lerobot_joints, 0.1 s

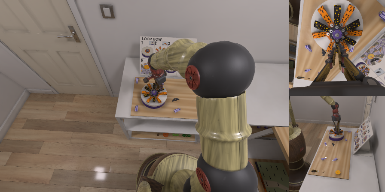R joints -34 19 19 98 -19 42 92, 541 279 123, 16 -15 -98, 69 73 0, 7. Torso joints 172. Base. Camera 39 218 847, 48 17 -86, 34 -94 0
{"j1.pos": -34.5, "j2.pos": 19.2, "j3.pos": 18.8, "j4.pos": 98.1, "j5.pos": -18.6, "j6.pos": 42.2, "j7.pos": 91.6, "grip.pos": 5, "t1.pos": 172.5, "forward.pos": 0.0, "left.pos": 0.0, "turn_left.pos": 0.0}

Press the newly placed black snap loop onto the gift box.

{"j1.pos": -39.4, "j2.pos": 18.7, "j3.pos": 21.1, "j4.pos": 98.5, "j5.pos": -33.4, "j6.pos": 43.2, "j7.pos": 107.8, "grip.pos": 0, "t1.pos": 172.4, "forward.pos": 0.0, "left.pos": 0.0, "turn_left.pos": 0.0}
